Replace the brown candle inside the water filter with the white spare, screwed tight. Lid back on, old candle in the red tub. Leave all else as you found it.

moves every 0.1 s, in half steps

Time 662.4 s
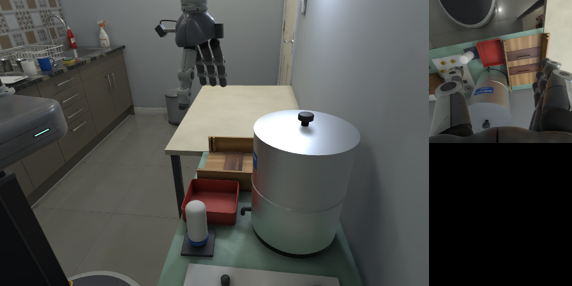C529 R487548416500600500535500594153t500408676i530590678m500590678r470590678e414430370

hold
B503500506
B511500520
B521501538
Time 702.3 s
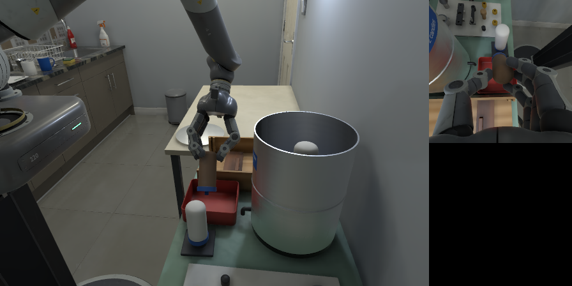C529 R492592408484574434402495518041t500473675i530519676m500537680r470517675e468467393

R501526498
hold
R500500500500500500500
R500500500i500496498m500473492r500500501
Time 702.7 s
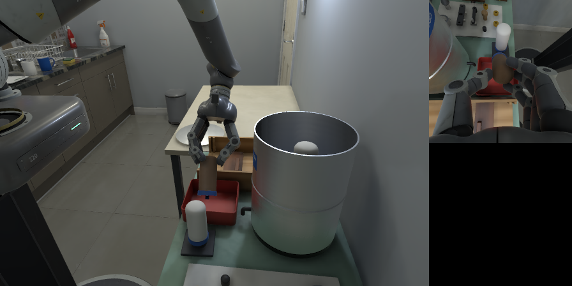C529 R492594407485572432402495517041t500473675i530519676m500537680r470517675e470472396

hold
R498500499
R499514502
R499530504
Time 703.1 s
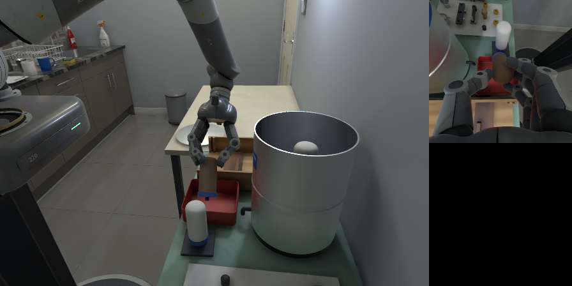C529 R492597408485572432402495517041t500473675i530519676m500537680r470517676e470473397

R499542502
R499546502
R500542500500498500500
R500534500
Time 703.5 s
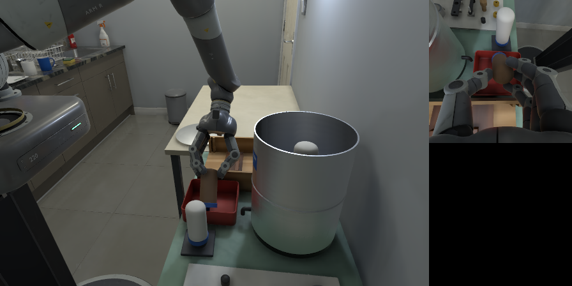C529 R492606408485571432402495517041t500473675i530519676m500537680r470517676e473480399

R500526500
R500520500t500514495i500498499m500481495r500499499
Rt500505499i500499500m500493499r500499500
Rt500499500i500501500m500501500r500501500
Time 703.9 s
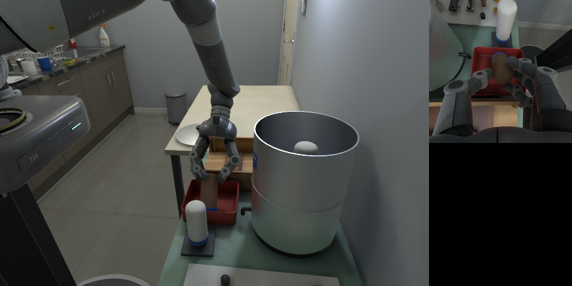C529 R492610408485572432401495516042t500472675i530519676m500538680r470517676e474483400

Rt500498500i500502500m500502500r500503500
Rt500497500i500503500m500503500r500504500
Rt500496500i500504500m500503500r500505500
Rt500488500i500515501m500509498r500520501
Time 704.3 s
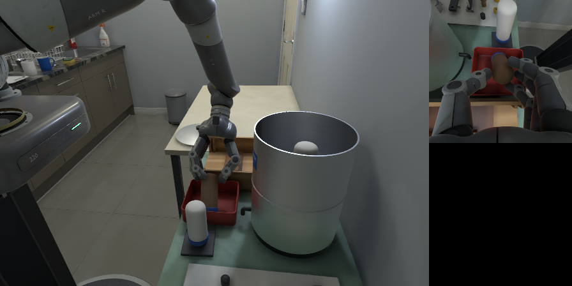C529 R492610408485572432401495516050t500469675i530523676m500541680r470522676e474483400

Rt500487500i500520501m500507498r500523501
Ri500515501m500502498r500516501
Ri500508501m500497500
Ri500503501m500495500r500501501
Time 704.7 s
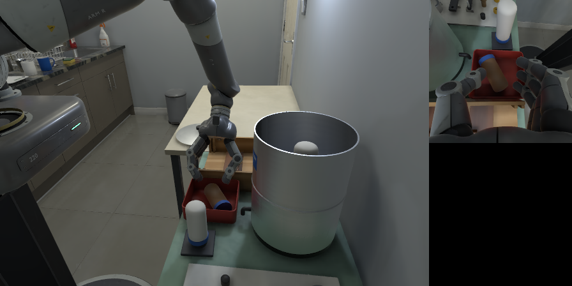C529 R492610408485572432401495516064t500457675i530540678m500545678r470541678e474483400

hold
hold
hold
R501478504
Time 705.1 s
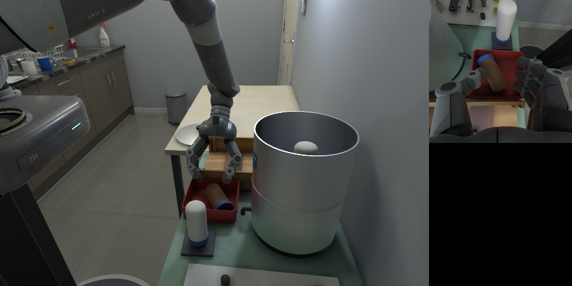C529 R492609408485572432401495516062t500457675i530541678m500542678r470541678e474483400

R501454509
R499432510503502499500
R494422506506504496500
R480418491512512489500
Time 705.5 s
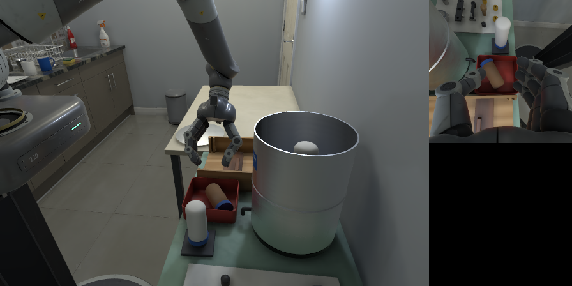C529 R491594410486575435402497518062t500457675i530541678m500542678r470541678e470472397

R463420472521518484500e462396416
R455428459528524480500
R454438452531528479500
R463454442532530482500
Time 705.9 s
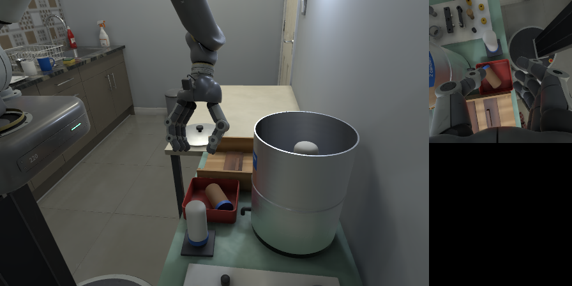C529 R482580401489588454407507536062t500457675i530541678m500542678r470541678e458449377

R472472430534534482500
R487494417538536484500e417432417
R501516409539536486500e430452435
R511530410538536488500e456474440
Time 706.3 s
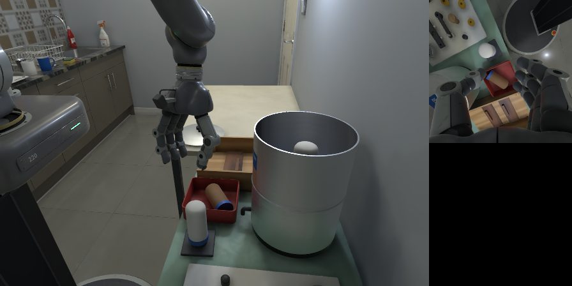C529 R480580384492598483421504561062t500457675i530541678m500542678r470541678e441434360

R517538411535534491500e478490441
R518536419530530494500e494502445
R513528439523522495500e504508446
R509516463514514496500e503506461
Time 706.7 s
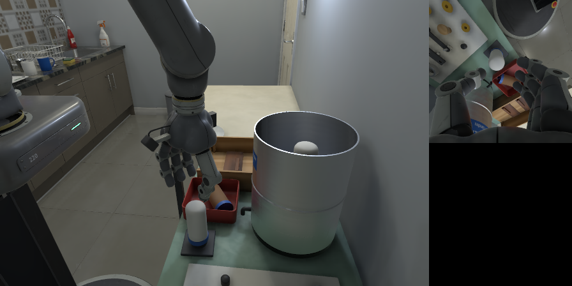C529 R483587369495600504434494575062t500457675i530541678m500542678r470541678e439433348

hold
R501502498
hold
Ri500499500m500499500r500499500
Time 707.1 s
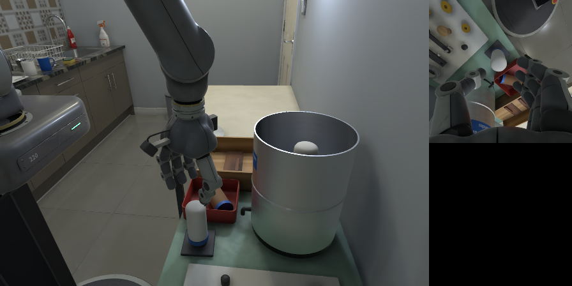C529 R483588368496600505435493576062t500457675i530541678m500542678r470541678e439434345

R500514500t500502500
R499538502t500508499i500496499m500496499r500495499
R501550503t500502500i500498500m500499500r500498500
R502548501t500509499i500495499m500495499r500495499
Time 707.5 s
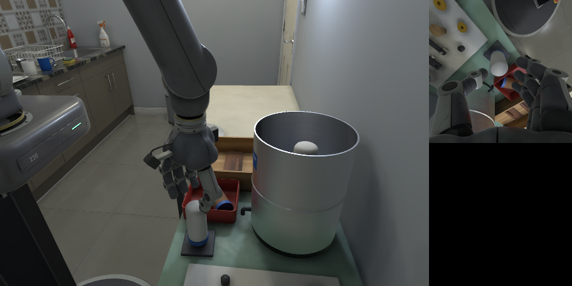C529 R483596368495600505435493576055t500461675i530539678m500540678r470538678e445438345

R500542500t500499501i500499501m500498501r500499501
R500538500t500504500i500498500m500498500r500498500
R500526500t500497501i500501501r500501501
Rr500501500
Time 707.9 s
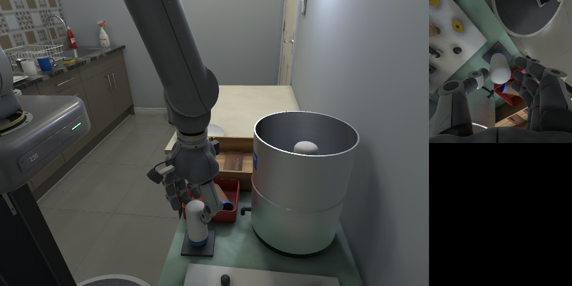C529 R483603368495600505435493576051t500462676i530537678m500537678r470537678e452443346

hold
Rt500501500i500499500r500499500
Rt500505500i500494500m500496501r500495500
hold
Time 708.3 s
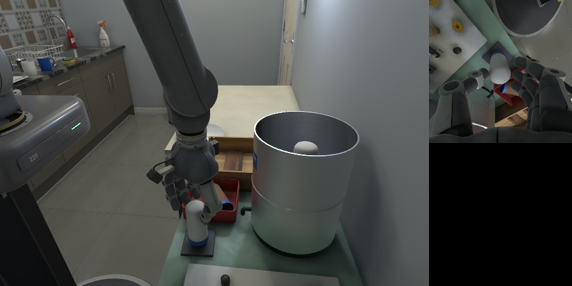C529 R483603368496600505435493576049t500463676i530535678m500535678r470535678e452442347

Rt500505500i500494500m500495500r500495500
Rt500499500i500494500m500494500r500495500
Ri500494500m500499500r500495500
Ri500494500r500495500
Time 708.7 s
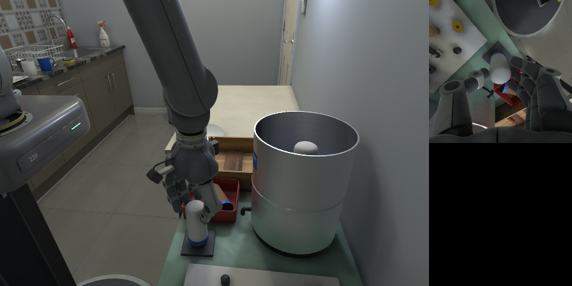C529 R483603368496600505435493576046t500463676i530528678m500532679r470529678e452442347

Ri500494500r500495500
Ri500494500r500495500
Ri500494500r500495500
Ri500494500r500495500
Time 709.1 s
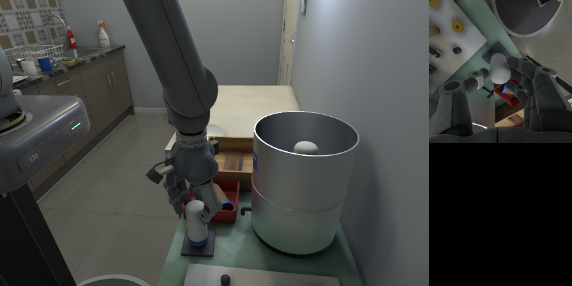C529 R483603368496600505435493576046t500463676i530521678m500532679r470523678e452442347

Ri500494500r500495500
Ri500494500r500495500
Ri500494500r500495500
Ri500494500r500495500
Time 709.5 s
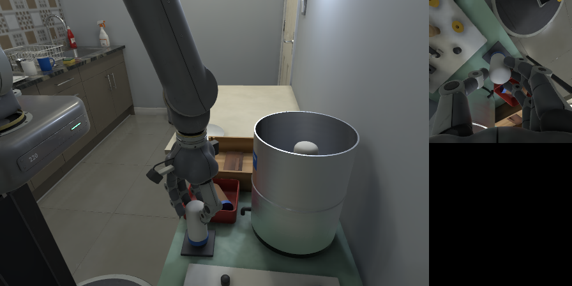C529 R483603368496600505435493576046t500463676i530514679m500532679r470517678e452442347

Ri500494500r500495500
Ri500499500r500495500
Ri500500499r500494500
Rr500494500
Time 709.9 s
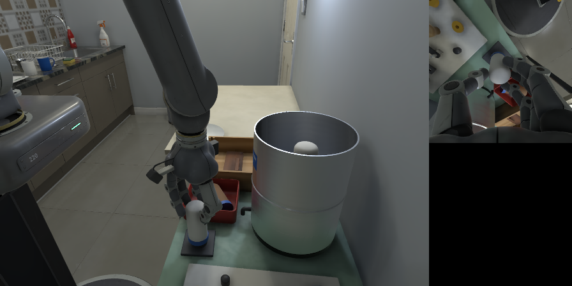C529 R483603368496600505435493576047t500463676i530512679m500532679r470511679e452442347

Ri500498499m500499500r500498500
Rt500509498i500493498m500494499r500496498
Rt500518495i500489496m500490497r500493496
Rt500523493i500487495m500488497r500490495
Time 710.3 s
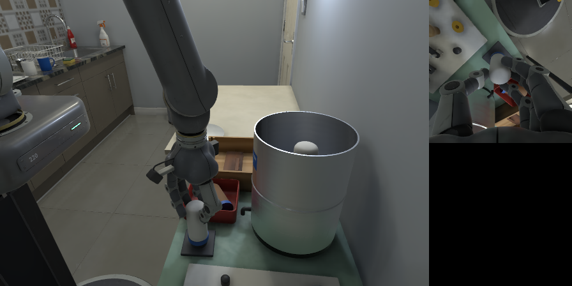C529 R483603368496600505435493576042t500466675i530509678m500530678r470509677e452443347

R500492500t500518494i500491496m500490497r500492496
R500482500t500515496i500493497r500494497
R500472500r500494498
R500464500
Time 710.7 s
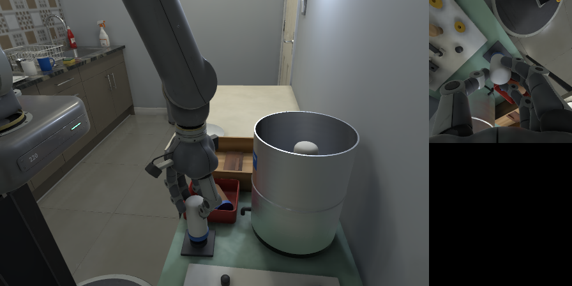C529 R483598368496600505435493576042t500466675i530508677m500531678r470508677e449440346

R500460500t500516496i500492497
R500460500t500518495i500491497m500488497r500493497
R500472500t500520494i500490496m500487496r500492496
R500488500t500521493m500486496r500491496
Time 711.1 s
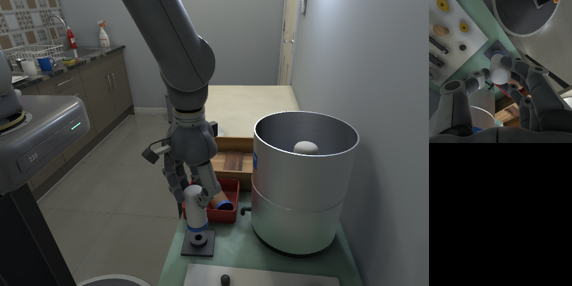C529 R483591368496600505435494576041t500466675i530508678m500530678r470508677e443436345

hold
Rr500492497
hold
R502484501500498500500
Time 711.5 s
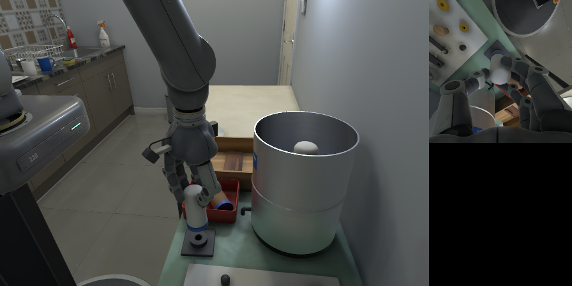C529 R483591368495600505435493576041t500466675i530508678m500530678r470508677e442436345

R504460501500496500500
R506432502500492500500
R508408501500490500500
R508396501500490500500
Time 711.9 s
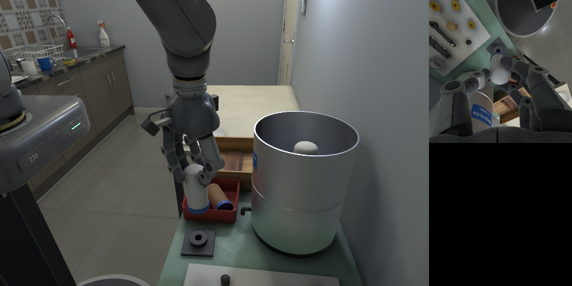C529 R485574369496600505431494572041t500466675i530508678m500530678r470508677e431430346

R508392503501488503500
R509392503501488503500
R512392502499488502500
R516392503500488500500
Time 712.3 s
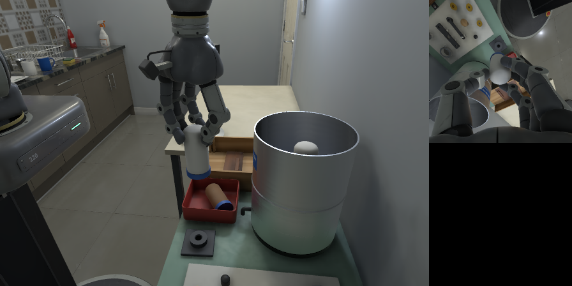C529 R487551369495600504425494565041t500466675i530508678m500530678r470508677e413424353

R521394507502488501500
R539404516501486503500
R560418523499486502500
R578440530499486502500
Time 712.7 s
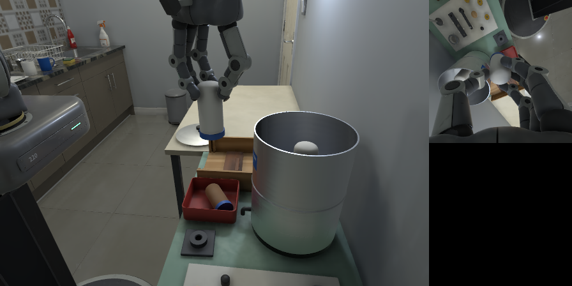C529 R497531373495600504418494557041t500466675i530508678m500530678r470508677e409423356

R591464537499486502500
R598484541500486500500i500489495r500493497
R602496543500488500500
R601502544501490498500
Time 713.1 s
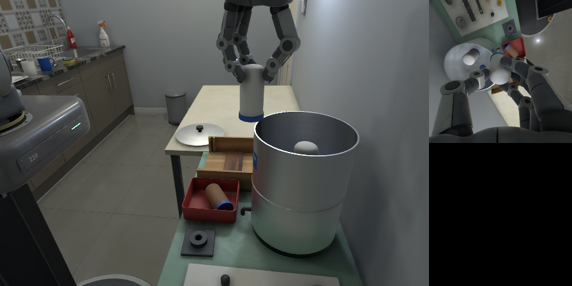C529 R518528382493600503413493549041t500466675i530508677m500530678r470508677e431429349

R599504544501490498500
R598502541501488498500
R598502541501488498500
R585502536501490498500
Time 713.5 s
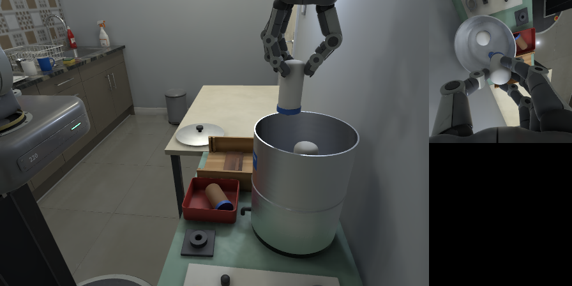C529 R540528391492600503409492541041t500466675i530508677m500530678r470508677e453442350

R563502527501492498500
R535498515
R513498505
hold
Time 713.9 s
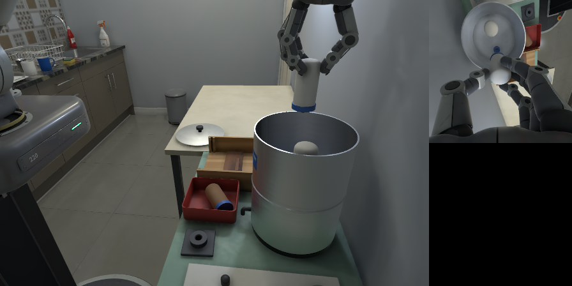C529 R546529394493600503408492539041t500466675i530508677m500530678r470508677e461449354

hold
R501500498501498498500
R501516498501494498500
R500538500500488500500
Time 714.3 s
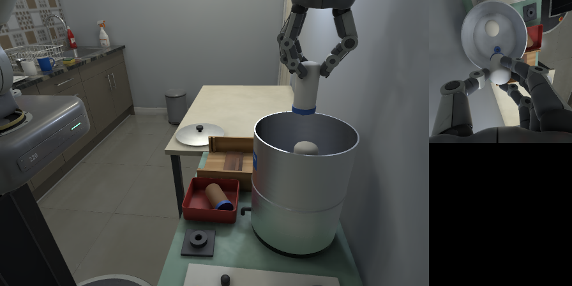C529 R546531394494600503407493536041t500466675i530508677m500530678r470508677e461449353

R500562500500480500500
R500578500500476500500
R498582499500474500500
R500580500502474501500
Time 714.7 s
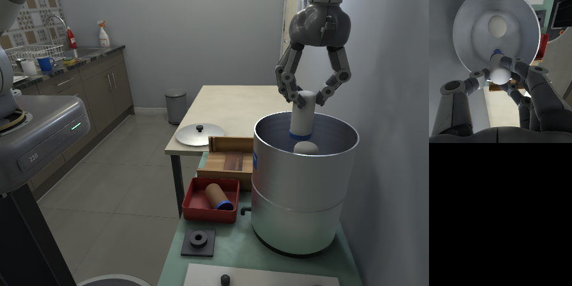C529 R546549394492600501402492518041t500466675i530508677m500530678r470508677e465453352

R500570500502478501500
R501556498501486498500
R498542499501492498500
R498532499
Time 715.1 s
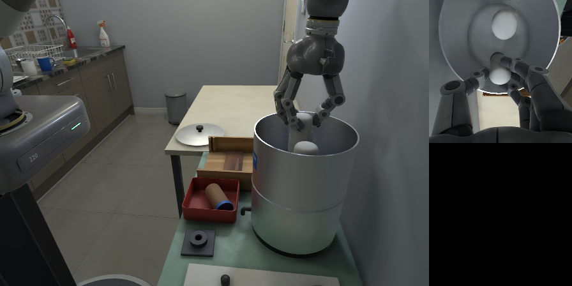C529 R546561394492600501401492508041t500466675i530508677m500530678r470508677e469458350

R500524500
R500518500
R498514499
R498512499
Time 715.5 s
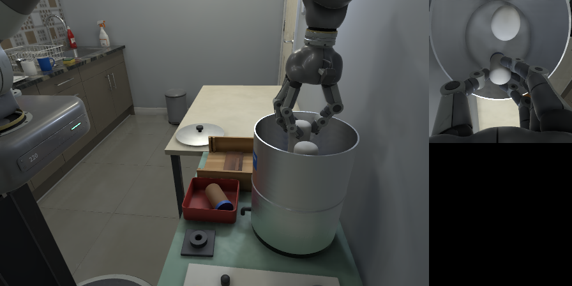C529 R546565394492600501401492508041t500466675i530508677m500530678r470508677e470460350

hold
hold
R501500498500522500500
R501500498500548500500
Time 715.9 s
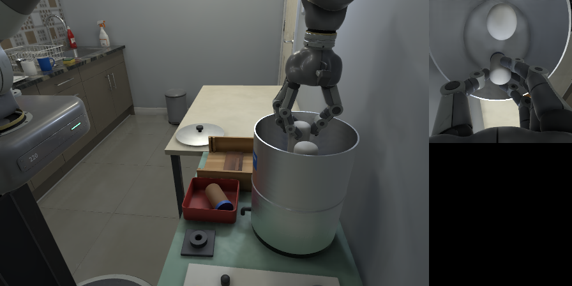C529 R546565394493600502402492520041t500466675i530507677m500531678r470508677e470460350

R501500498500572500500
R501500498500590500500
R499500497500598500500
R498500499500600500500
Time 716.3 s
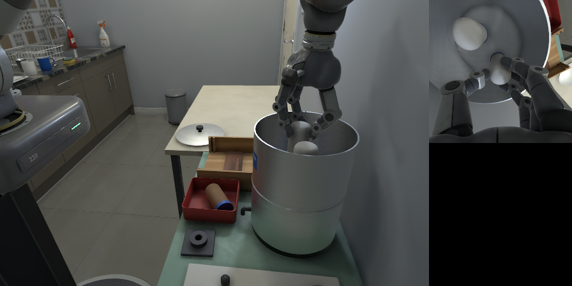C529 R546565394495600506437492577041t500467675i530507677m500531678r470508677e468457352

R498500499500602500500
R500500500500600500500m500485496r500494498
R499500502500600500500
R499500502500600500500
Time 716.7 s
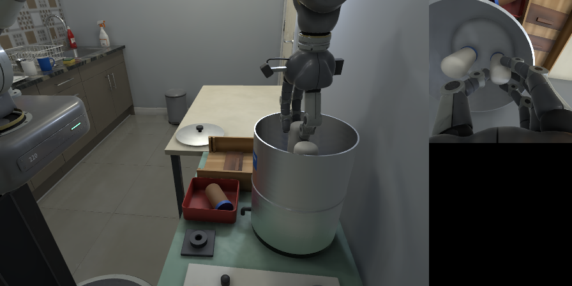C529 R546565394501600508508492599041t500467675i530507677m500530678r470508677e464452356

R499500502500600500500
R499500502500600500500
R499500502500600500500
R501500503500600500500
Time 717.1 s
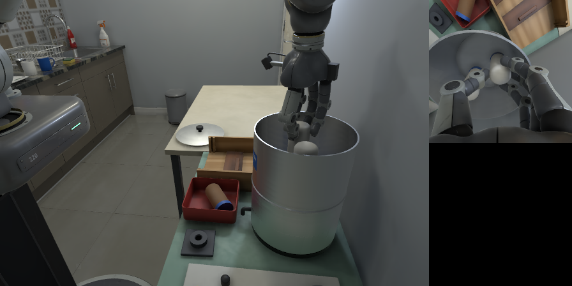C529 R546565394506600505575492566041t500466675i530507677m500531678r470508677e460448363

R501500503500600500500
R501500503500600500500
R503500503500600500500
R503502503500600500500t500515496i500493497m500489497r500496498
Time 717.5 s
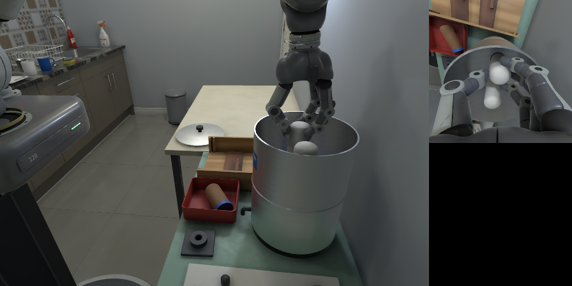C529 R546565394508600500600492496041t500466675i530507677m500530678r470508677e458447372

R504502501500600500500t500504499i500498499m500497499r500499499
R504502501500604500500t500499500i500501500m500501500r500501500
R504502501500606500500
R504502501500608500500t500501500
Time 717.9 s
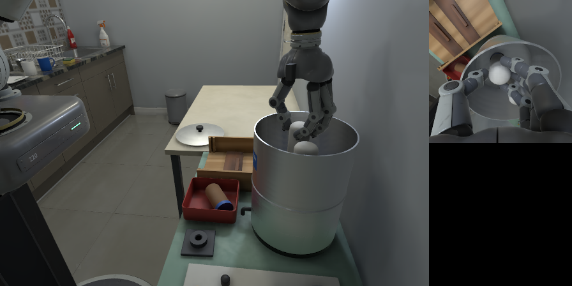C529 R546565394505600495566493425045t500464675i530507677m500532678r470509677e458449381

R504502501500610500500e507520534
R504502499500614500500
R504502499500614500500
R504502501497614501500t500502499m500499500
